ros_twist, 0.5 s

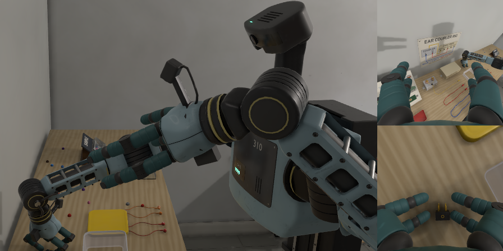R 529 -390 3, -23 -26 -94, -78 63 1, 34, tips 19 -25 110, 19 25 110, -19 25 110, -19 -25 110. L 455 267 545, 61 -66 -44, -68 -72 14, 112, tips 19 66 131, 19 -66 131, -19 -66 131, -19 66 131. Base. Camera 594 870 765, -33 -90 -29, -94 33 6

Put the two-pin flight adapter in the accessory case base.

right_twist: {linear: {x: -0.001, y: 0.002, z: -0.001}, angular: {x: 0.00, y: 0.00, z: 0.00}}
right_gripper: {position: 0.021}
right_thumb: {thumb_x: 0.000, thumb_y: 0.022, thumb_z: -0.002}
right_index: {index_x: 0.000, index_y: -0.023, index_z: -0.002}
right_middle: {middle_x: 0.000, middle_y: -0.022, middle_z: -0.003}
right_ring: {ring_x: 0.000, ring_y: 0.023, ring_z: -0.003}
left_twist: {linear: {x: 0.000, y: 0.000, z: 0.000}, angular: {x: 0.00, y: 0.00, z: 0.00}}
left_gripper: {position: 0.112}
left_thumb: {thumb_x: 0.000, thumb_y: 0.000, thumb_z: 0.000}
left_index: {index_x: 0.000, index_y: 0.000, index_z: 0.000}
left_middle: {middle_x: 0.000, middle_y: 0.000, middle_z: 0.000}
left_ring: {ring_x: 0.000, ring_y: 0.000, ring_z: 0.000}
cmd_vel: {linear: {x: 0.000, y: 0.000}, angular: {z: 0.000}}
